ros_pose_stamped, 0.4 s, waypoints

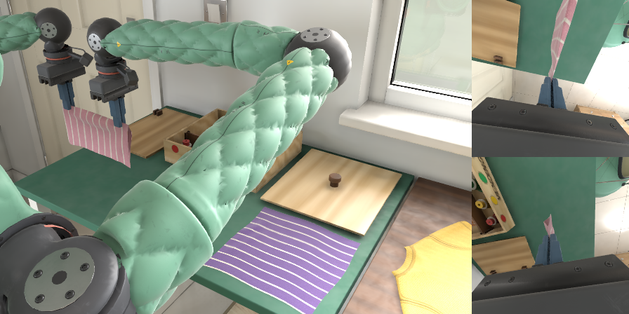R 565 205 187, 1 -1 -100, -100 0 -1, 2. L 567 398 187, 1 -1 -100, -100 0 -1, 2. Base. Camera -141 -595 671, 73 47 -50, 54 -84 0
right_pose: {position: {x: 0.5647, y: 0.2051, z: 0.1871}, orientation: {x: -0.707, y: 0.707, z: -0.004, w: 0.000}}
right_gripper: {position: 0.0019}
left_pose: {position: {x: 0.5672, y: 0.3975, z: 0.1868}, orientation: {x: -0.707, y: 0.707, z: -0.005, w: 0.001}}
left_gripper: {position: 0.0021}
base: {forward: 0.0000, left: 0.0000, turn_left: 0.000}

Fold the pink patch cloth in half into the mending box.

right_pose: {position: {x: 0.5950, y: 0.1857, z: 0.2250}, orientation: {x: -0.707, y: 0.707, z: -0.013, w: 0.008}}
right_gripper: {position: 0.0013}
left_pose: {position: {x: 0.5967, y: 0.3778, z: 0.2253}, orientation: {x: -0.707, y: 0.707, z: -0.009, w: 0.010}}
left_gripper: {position: 0.0043}
base: {forward: 0.0001, left: -0.0001, turn_left: 0.000}
